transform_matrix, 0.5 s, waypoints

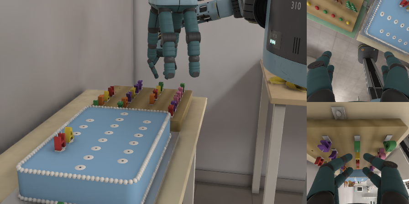R 289 -559 961, 23 54 -81, -92 40 0, 23, tips 18 -19 131, 19 20 131, -19 19 131, -19 -19 131. L 452 223 1185, 0 0 -100, 0 -100 0, 112, tips 19 66 131, 19 -66 131, -19 -66 131, -19 66 131. Base. Camera 603 815 1314, -19 -93 -31, -98 20 1
right matrix: -0.322 -0.917 0.235 0.289 -0.740 0.399 0.541 -0.559 -0.590 0.000 -0.808 0.961; gripper: 0.023; thumb: 0.018 -0.019 0.131; index: 0.019 0.020 0.131; middle: -0.019 0.019 0.131; ring: -0.019 -0.019 0.131
left matrix: 1.000 0.000 -0.002 0.452 0.000 -1.000 0.001 0.223 -0.002 -0.001 -1.000 1.185; gripper: 0.112; thumb: 0.019 0.066 0.131; index: 0.019 -0.066 0.131; middle: -0.019 -0.066 0.131; ring: -0.019 0.066 0.131
base: 0.000 0.000 0.000

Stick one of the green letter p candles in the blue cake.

right matrix: -0.323 -0.917 0.235 0.291 -0.740 0.400 0.541 -0.560 -0.590 0.000 -0.808 0.939; index: 0.019 0.019 0.131; middle: -0.019 0.018 0.131
left matrix: 1.000 0.000 -0.002 0.452 0.000 -1.000 0.000 0.223 -0.002 0.000 -1.000 1.185
